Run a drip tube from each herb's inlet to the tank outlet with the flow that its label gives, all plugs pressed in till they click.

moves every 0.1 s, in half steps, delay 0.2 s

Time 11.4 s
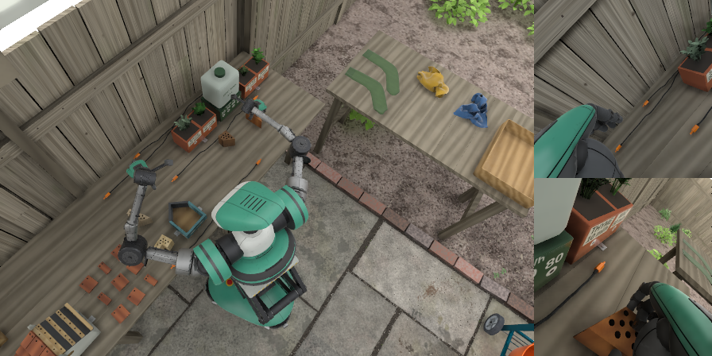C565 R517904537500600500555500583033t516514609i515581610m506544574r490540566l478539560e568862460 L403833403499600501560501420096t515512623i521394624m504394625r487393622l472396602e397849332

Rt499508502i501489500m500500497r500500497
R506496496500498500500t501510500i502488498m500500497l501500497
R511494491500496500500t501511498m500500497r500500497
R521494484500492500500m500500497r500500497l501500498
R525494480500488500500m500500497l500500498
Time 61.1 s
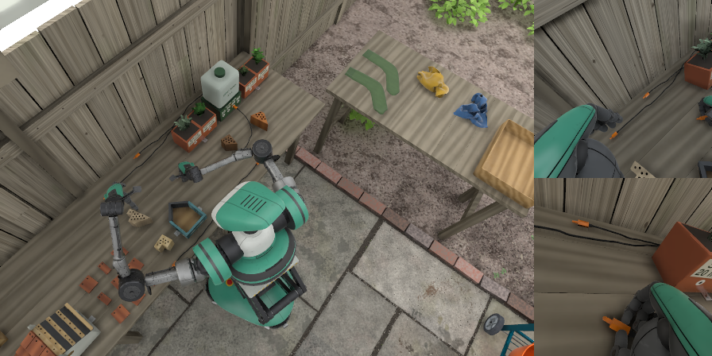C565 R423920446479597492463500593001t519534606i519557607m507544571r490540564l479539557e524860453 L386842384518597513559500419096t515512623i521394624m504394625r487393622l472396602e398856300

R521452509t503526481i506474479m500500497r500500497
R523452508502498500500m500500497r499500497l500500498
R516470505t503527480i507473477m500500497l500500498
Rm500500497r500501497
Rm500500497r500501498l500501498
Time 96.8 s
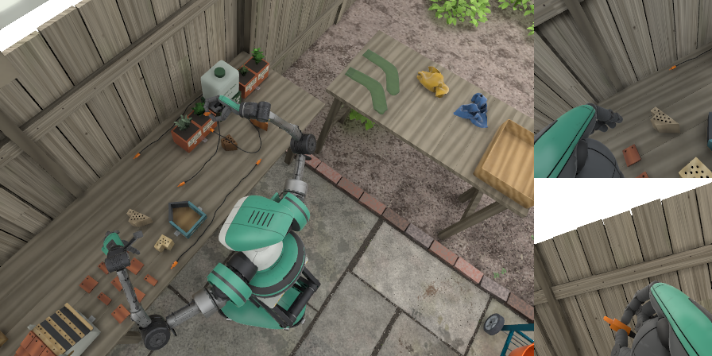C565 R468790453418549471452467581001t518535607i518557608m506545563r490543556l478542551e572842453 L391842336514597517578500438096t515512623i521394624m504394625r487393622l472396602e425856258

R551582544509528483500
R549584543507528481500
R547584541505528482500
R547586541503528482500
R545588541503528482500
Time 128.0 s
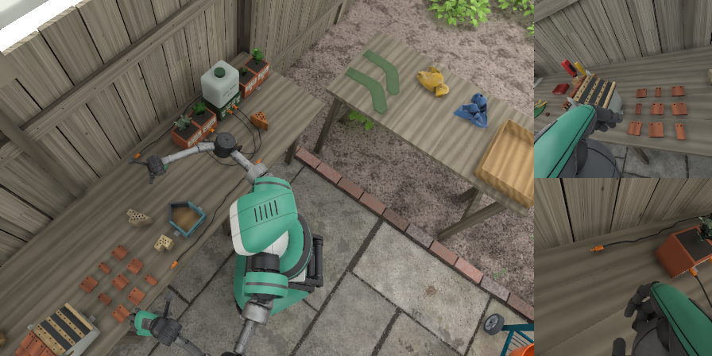C565 R394882421478591466498534594017t517524606i517570608m507543574r490540566l479539559e474854454 L428842270501597523600500497096t515512623i521394624m504394625r487393622l472396602e504856228

B500496513
hold
hold
hold
hold
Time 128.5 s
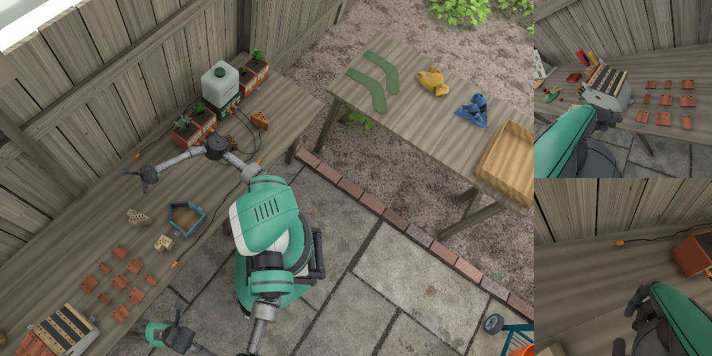C565 R390882413480591465492534594017t517524606i517570608m507543574r490540566l479539559e469854452 L434842265500597523600500503096t515512623i521394624m504394625r487393622l472396602e510856228

hold
hold
R491510521504492500500
R483520545506484502500
R473530570510476503500
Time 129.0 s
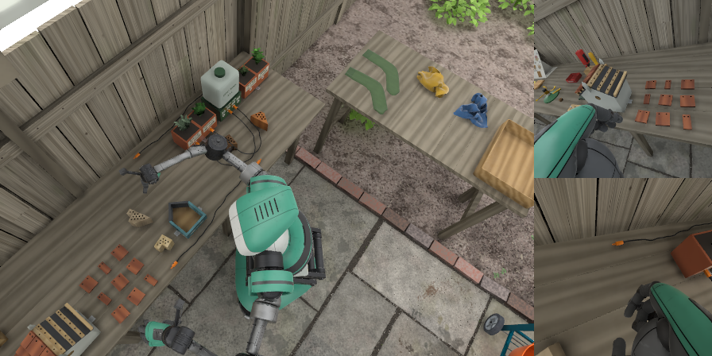C565 R389883415481592465490533594017t517524606i517570608m507543574r490540566l479539559e470854453 L434842265500597523600500503096t515512623i521394624m504394625r487393622l472396602e510856228

R468538586512470503500
R465542593514468505500
R465542595514466505500
R465542595515466507500
R465542595513466509500
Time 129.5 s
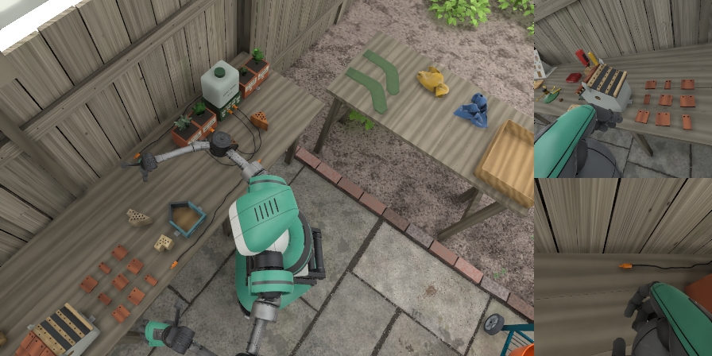C565 R382893437487595471464523591017t517524606i517570608m507543574r490540566l479539559e475858460 L434842265500597523600500503096t515512623i521394624m504394625r487393622l472396602e510856228

R465542593513468509500
R465542593513468509500
R463544593513466511500
R464546591511466511500
R470542582509470511500
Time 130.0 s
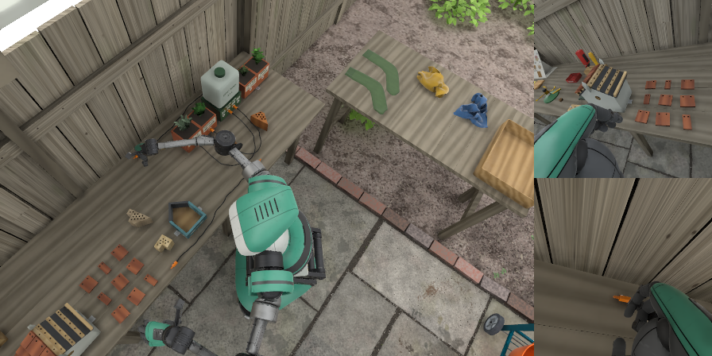C565 R373904462489597478437510577017t517524606i517570608m507543574r490540566l479539559e479863464 L434842265500597523600500503096t515512623i521394624m504394625r487393622l472396602e510856228

R475536568507476512500
R479530548507482510500
R486524531504488506500
R493512515502494504500
hold
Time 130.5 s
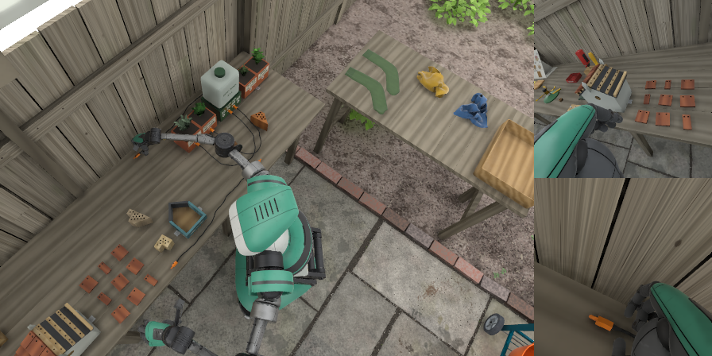C565 R367914478487598482422501563017t517524606i517570608m507543574r490540566l479539559e478867463 L434842265500597523600500503096t515512623i521394624m504394625r487393622l472396602e510856228

hold
hold
R491512485
R482524471
R482528473
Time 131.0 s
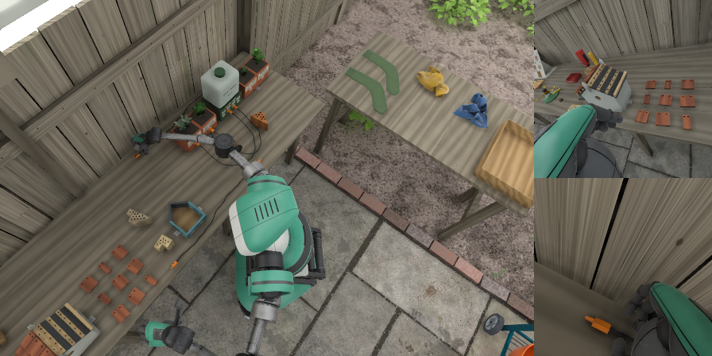C565 R367915478486597482422500562017t517524606i517570608m507543574r490540566l479539559e477868462 L434842265500597523600500503096t515512623i521394624m504394625r487393622l472396602e510856228

R489524485
R497518492
R500512498
hold
hold
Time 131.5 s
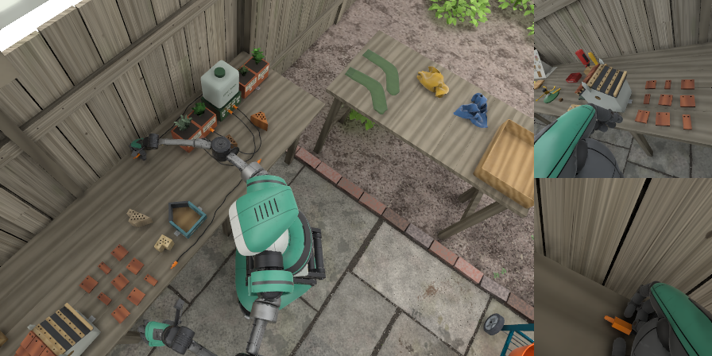C565 R364921474486597482422500562017t517524606i517570607m507543574r490540566l479539559e475870459 L434842265500597523600500503096t515512623i521394624m504394625r487393622l472396602e510856228

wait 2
R500500502t500505500i500495500
R500498502
hold
Ri500495500
R502498500t500501500
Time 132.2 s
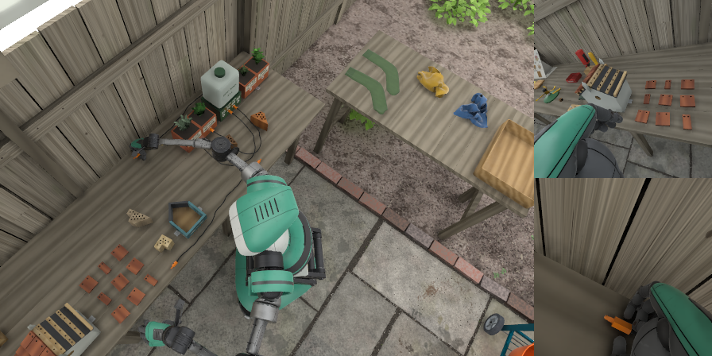C565 R364921474486597482422500562011t517528606i517565608m507543574r490540566l479539559e475870459 L434842265500597523600500503096t515512623i521394624m504394625r487393622l472396602e510856228

Rt500502500i500495500
Rt500503500i500495500
Rt500504500i500495500
Rt500504500i500495500
Rt501504498i501495497m500500499
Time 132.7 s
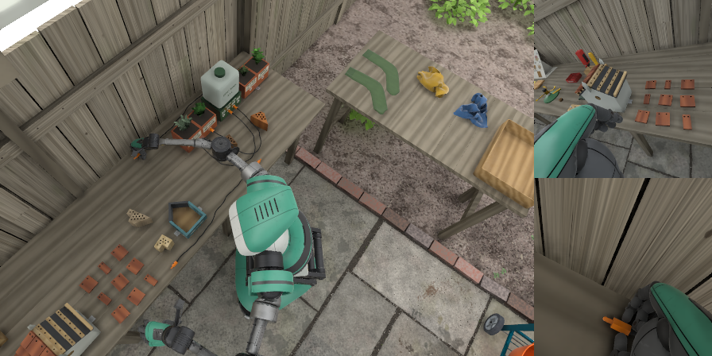C565 R364920474486597483422500562005t517531606i518559608m507543574r490540566l479539559e475870459 L434842265500597523600500503096t515512623i521394624m504394625r487393622l472396602e510856228

Rt502515492i503485490m500500497r500500498l500500498
R500498500t504524484i506477482r500500497l501500497
R500494500t504527481i506476480m500500497
R500488500t504528481i505475480m500500497r500500497l501501497
R500472500500498500500i506474479m500500497r500500497
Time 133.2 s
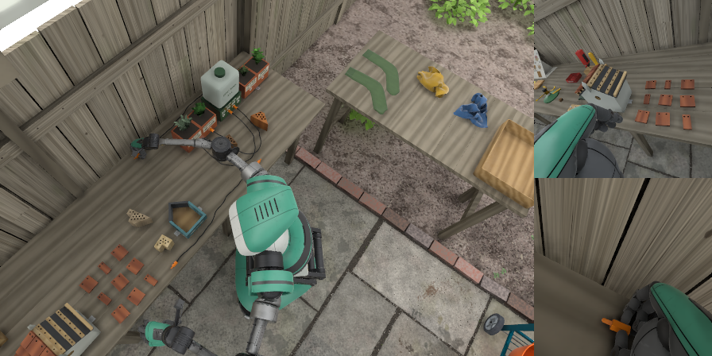C565 R364920474486597483422500562001t518534605i519557607m507543572r490540564l479539557e475870459 L434842265500597523600500503096t515512623i521394624m504394625r487393622l472396602e510856228

R500452498m500500497l500500498
R495424488498496506500m500500497r500500497l500500498
R490402479497492512500
R486394471497488516500t503526480i506473477m500500497r500501497l500501498
R481396463497486518500
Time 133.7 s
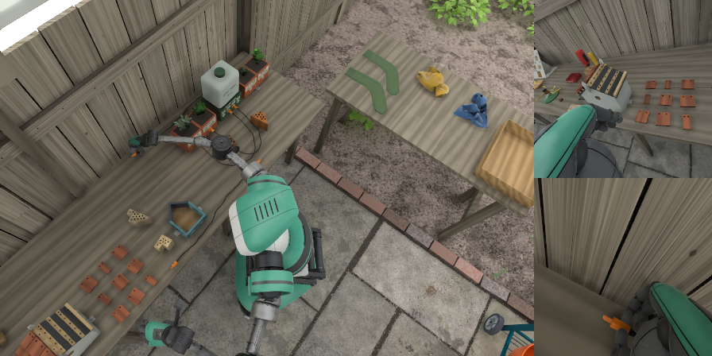C565 R363908473484597482420498560000t518536606i519558608m507543567r490540560l479540554e476865461 L434842265500597523600500503096t515512623i521394624m504394625r487393622l472396602e510856228

R479398457494486523500
R481400453494486523500m500501498r500501498l500501498
R485402453492486523500e502476500
R486404449492486523500e500476498
R490404447491488521500t503525481i507472476m500501499r499502499
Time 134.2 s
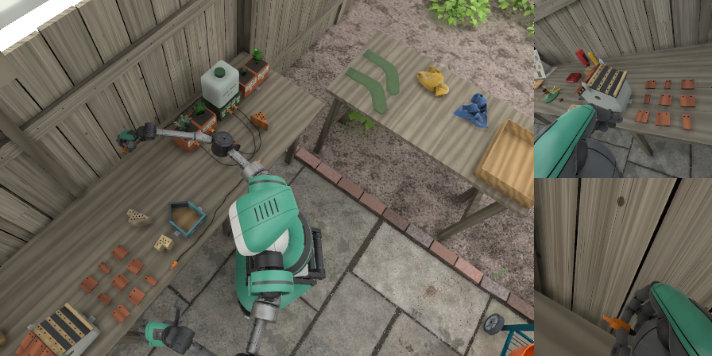C565 R357881462469592475415485550000t518536606i519558608m507544564r490541557l478541552e476859461 L434842265500597523600500503096t515512623i521394624m504394625r487393622l472396602e510856228

R492406442489488519500
R492406442487490519500
R496408442487490519500
R498408442489492517500
R500406442489492517500
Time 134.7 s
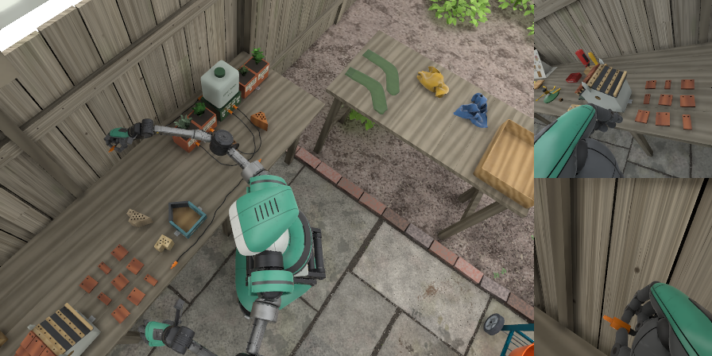C565 R353855447456582463414473543001t518536605i518558609m507545563r490543556l478541551e475854459 L434842265500597523600500503096t515512623i521394624m504394625r487393622l472396602e510856228

R502408442487492515500
R506408443485492515500
R512406447485494515500
R523404450485494513500
R535404457485494513500
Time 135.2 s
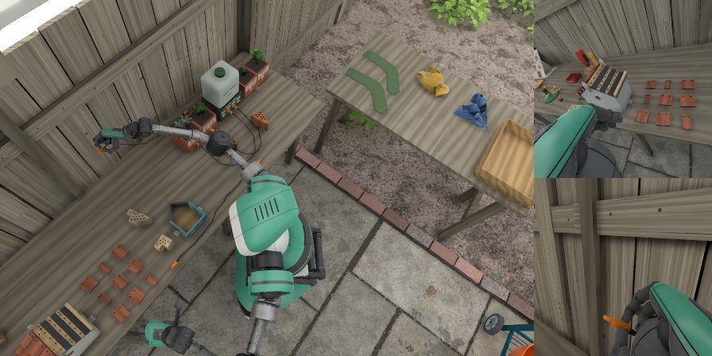C565 R353830431448570451415465540000t518536605i518558609m507545563r490543556l478541551e472848454 L434842265500597523600500503096t515512623i521394624m504394625r487393622l472396602e510856228

R546406465483494513500
R556410474483496511500
R565414481483496509500
R574418491482496507500t503525482i508472474
R580422496484496505500e534484528
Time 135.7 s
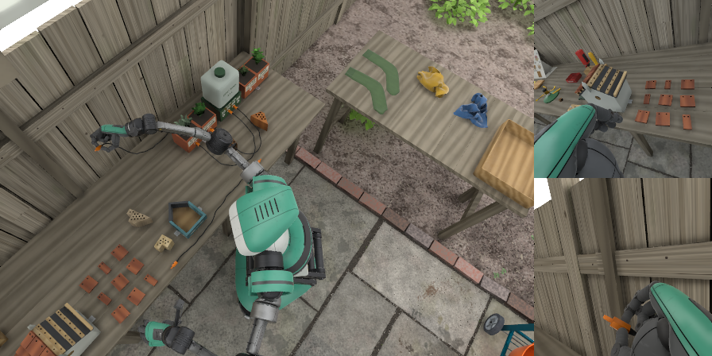C565 R364805420443556440418462542000t518536605i518558609m507545563r490543556l478541551e475843456 L434842265500597523600500503096t515512623i521394624m504394625r487393622l472396602e510856228

R586428502484498505500
R590430504484498505500
R589434506484498503500
R589434506486498503500
R589434508486498503500
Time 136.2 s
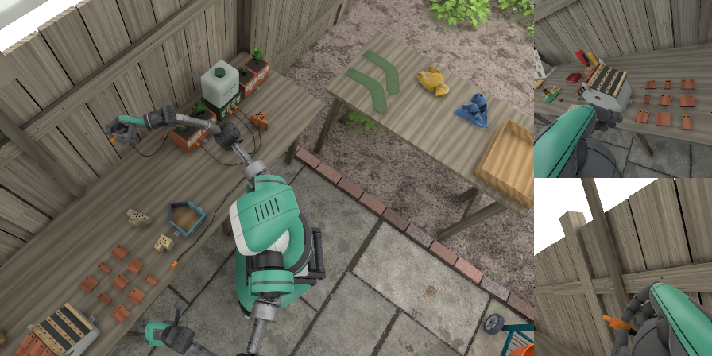C565 R386785419441542431419463546000t518536605i518558609m507545563r490543556l478541551e484840463 L434842265500597523600500503096t515512623i521394624m504394625r487393622l472396602e510856228

R591432506484498503500
R591432506484498503500
R589432506484498503500t502525483
R589434506486498503500
R587436506486498503500
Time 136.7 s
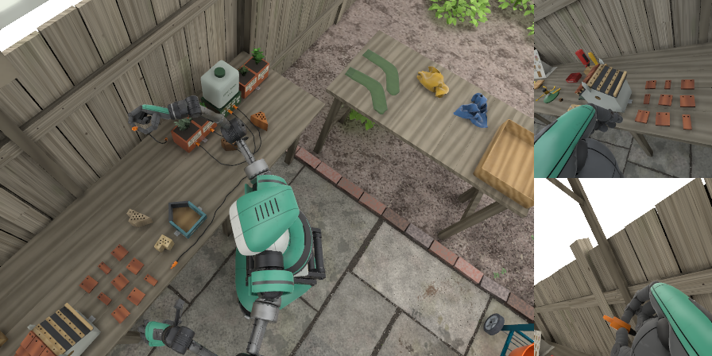C565 R409767420441530425420468551000t518536605i518558609m507545563r490543556l478541551e491837466 L434842265500597523600500503096t515512623i521394624m504394625r487393622l472396602e510856228

R571446505488498503500
R550462504490498501500e516482499
R526480502
hold
hold
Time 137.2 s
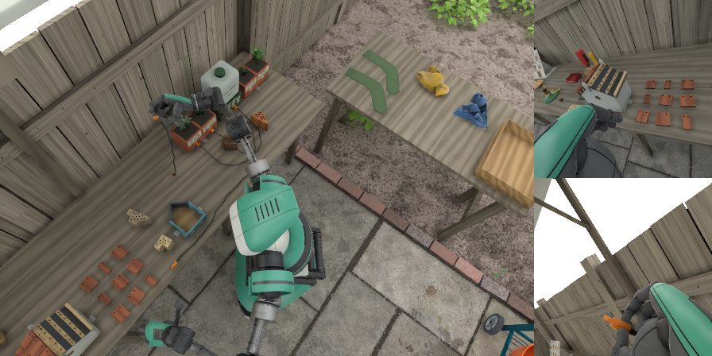C565 R427753421441520422420472553000t518536605i518558609m507545563r490543556l478541551e495832466 L434842265500597523600500503096t515512623i521394624m504394625r487393622l472396602e510856228

hold
hold
hold
Rt503524484i508472473
hold
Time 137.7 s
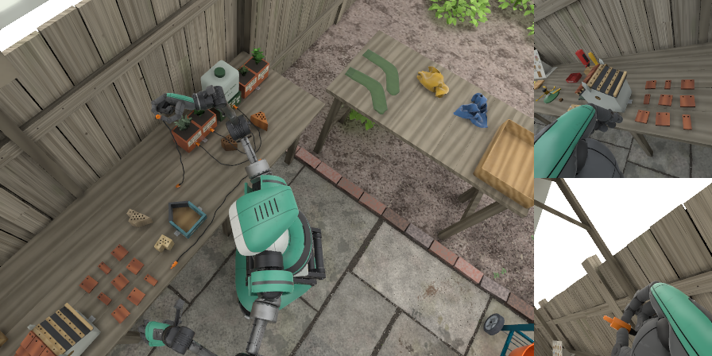C565 R428753421441520422420472553000t518536605i518558609m507545563r490543556l478541551e495832466 L434842265500597523600500503096t515512623i521394624m504394625r487393622l472396602e510856228

hold
hold
hold
hold
hold
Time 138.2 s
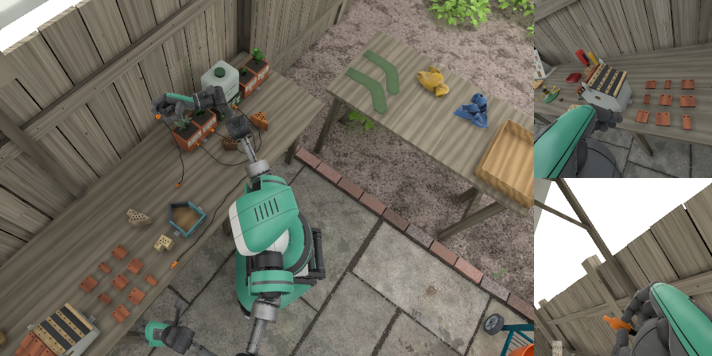C565 R427753421441520422420472553001t518536605i518558609m507545563r490543556l478541551e495832466 L434842265500597523600500503096t515512623i521394624m504394625r487393622l472396602e510856228

hold
hold
hold
hold
hold
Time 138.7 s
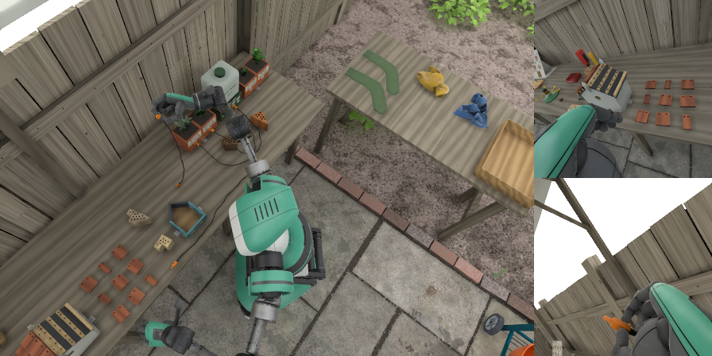C565 R427753421441520422420472553001t518536606i518558609m507545563r490543556l478541551e495832466 L434842265500597523600500503096t515512623i521394624m504394625r487393622l472396602e510856228

R500498498
R500498494 B500500498
R497498492 B500499497
R495500490500498502500 B500499495
R493500488 B499498494
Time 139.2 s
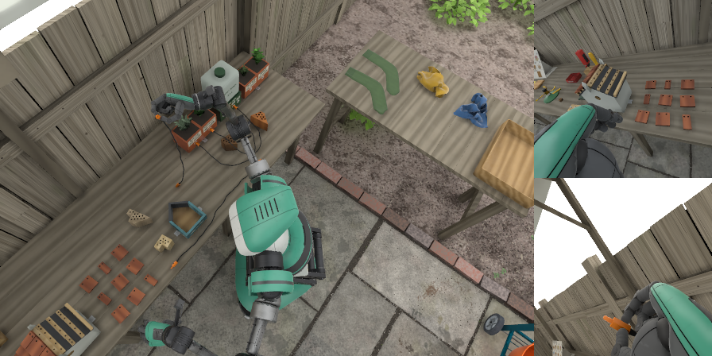C565 R427753421441520422420472553001t518536606i518558608m507545563r490543556l478541551e495831466 L433842266500597523600500503096t515512623i521394624m504394625r487393622l472396602e509856228

R493500484500496500500 B499498493
R493498480 B499498492
R490498479500496500500 B499498490
R488500475500496500500 B499498489
R488500473500494500500 B499497488
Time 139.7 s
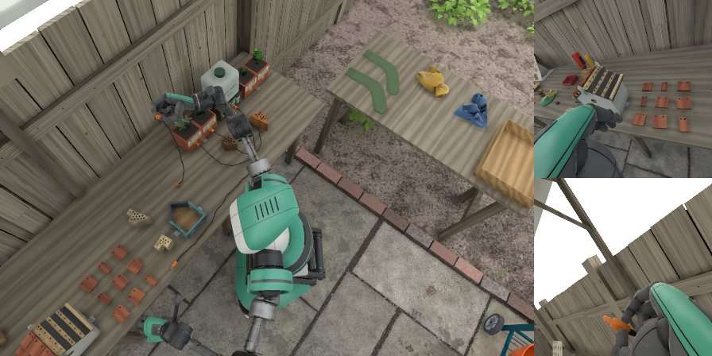C565 R427753421441520422420471553001t518536606i518558608m507545563r490543556l478541551e497831467 L432842270500597523600500500096t515512623i521394624m504394625r487393622l472396602e506856231

R486500471500494500500 B499497487
R486500467500494500500 B499496485
R483500465500494500500 B499496484
R483498461500494500500 B498496483
R481498461500492500500 B498496482
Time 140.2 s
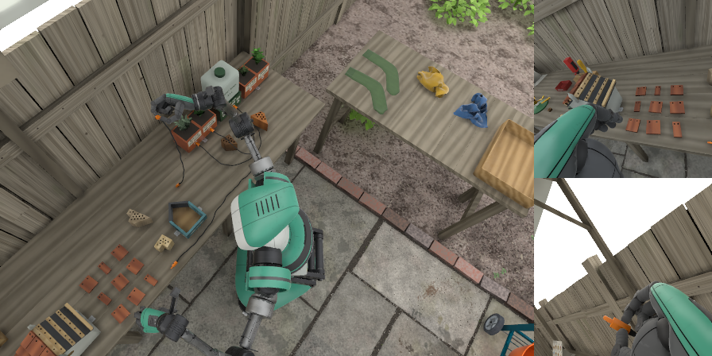C565 R427753420441521422420471553001t518535606i518558608m507545563r490543556l478541551e499830469 L428842277501597523600500495096t515512623i521394624m504394625r487393622l472396602e500856235

R483498457500492500500 B498496481
R481500455498492500500 B498495481
R479502453498492500500 B498495480
R479500453500492500500 B498495479
R478498451500492500500 B498495477
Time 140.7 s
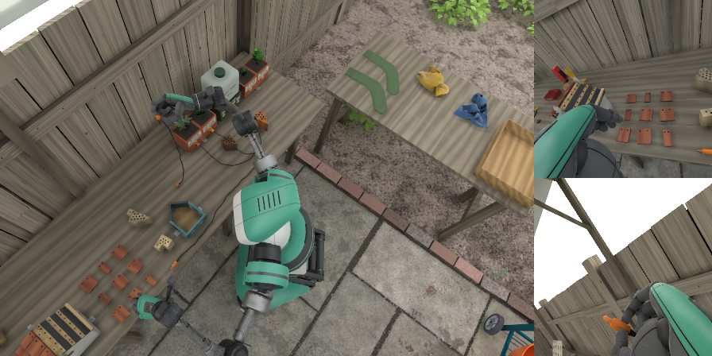C565 R427753420441520422420472553001t518535606i518558608m507545563r490543556l478541551e503828471 L424842288503597522599500489096t515512623i521394624m504394625r487393622l472396602e493856241

R478498447500490500500 B498495477
R478498447500490500500 B498494477
R476500448500490500500 B498494477
R474500446500490502500 B498494476
R474500446500490500500 B497495475
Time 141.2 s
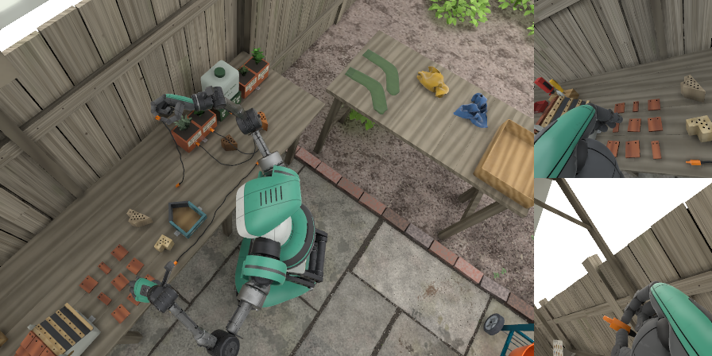C565 R427753420441521422420472552001t518535606i518558608m507545563r490543556l478541551e507825471 L420842302505597522598500480096t515512623i521394624m504394625r487393622l472396602e485856250

R476498444500490500500 B497494475
R478498441500490500500 B498494475
R476498444498490500500 B498494474
R472500444498490500500 B498494474
R474500442500490500500 B497494474
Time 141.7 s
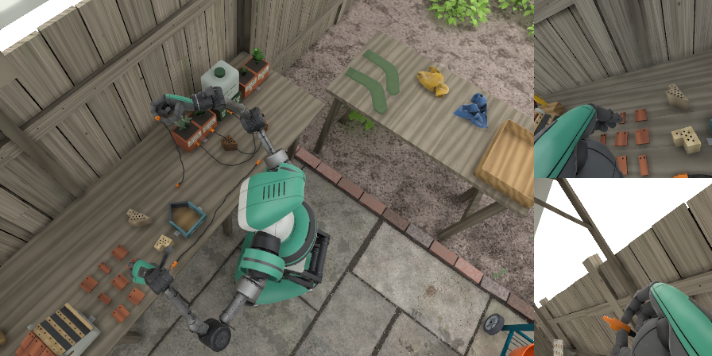C565 R427753420442521421420471552001t518535606i518557608m507545563r490543556l478541551e512823471 L417842318507597521596500471096t515512623i521394624m504394625r487393622l472396602e477856260

R476498442500490502500 B497494475
R476500442500490502500 B497494475
R476500444500490500500 B498494475
R474500446500490500500 B498494475
R474500446498490500500 B498494475
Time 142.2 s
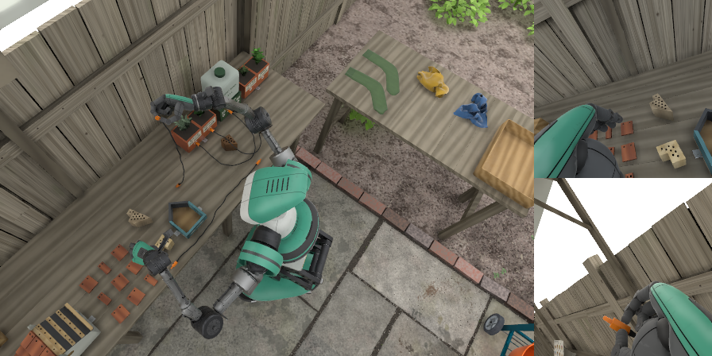C565 R427753420442520421420471552001t518535606i518557608m507545563r490543556l478541551e517821469 L416842334509597521593500463096t515512623i521394624m504394625r487393622l472396602e470856270

R476500446498490500500 B498494476
R478498445500492500500 B498495477
R478498447500492500500 B498495477
R478498447500492500500 B498495477
R478500451500492500500 B498495478
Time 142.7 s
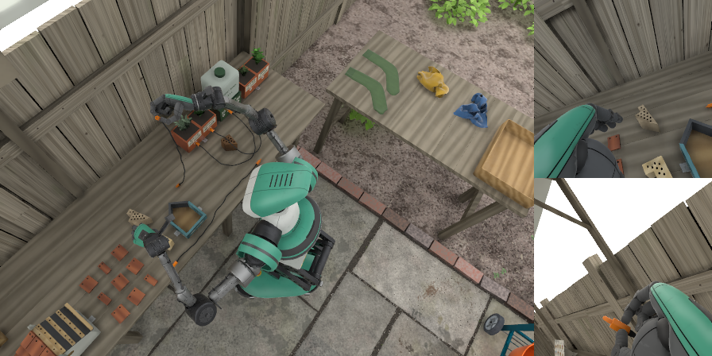C565 R427753420441520421420471552001t518535606i518557607m507545563r490543556l478541551e522819466 L416842349511597520589500454096t515512623i521394624m504394625r487393622l472396602e464856281

R481498455500492500500 B498495479
R481498453500492500500 B498495480
R481498455500492500500 B498495481
R481500459500492500500 B498495482
R483500461500492500500 B498496483
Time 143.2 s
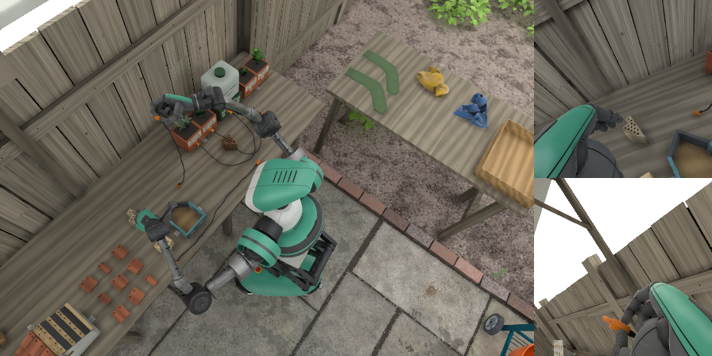C565 R427753420441521422420472552001t518535606i518557607m507545563r490543556l478541551e526817461 L417842363512597519585500448096t515512623i521394624m504394625r487393622l472396602e459856291

R483500463500494502500 B498496484
R485500465498494502500 B499497484
R486498467498494500500 B499497486
R486498473500496500500 B499497487
R488500471502496500500 B499497488
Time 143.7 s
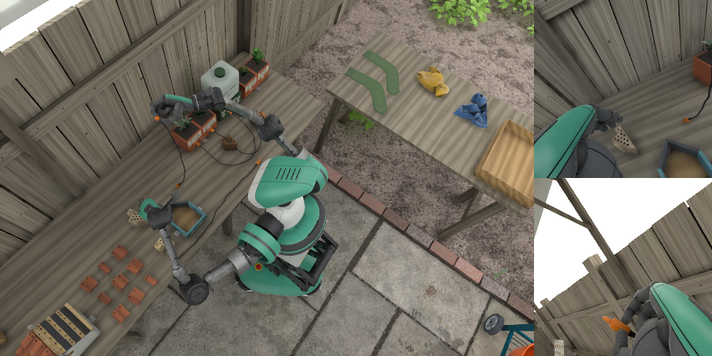C565 R427753420442520421420471552001t518535607i518557607m507545563r490543556l478541551e529816456 L418842373513597518582500442096t515512623i521394624m504394625r487393622l472396602e456856298

R492500476500496500500 B499497489
R491500481 B499498491
R491500483500498500500 B499498492
R493498484500498500500 B499499493
R495500488500498500500 B500499495
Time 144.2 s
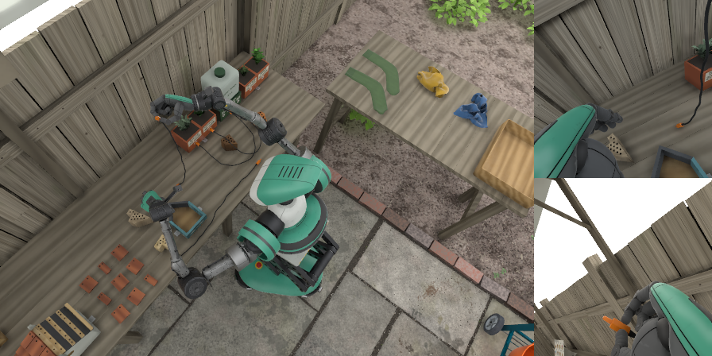C565 R427753420441520422420471553001t518535607i519557607m507545563r490543556l478541551e531815450 L420842380514597518579500439096t515512623i521394624m504394625r487393622l472396602e455856303

R497500490 B500499497
B500499498
R500498498
hold
hold
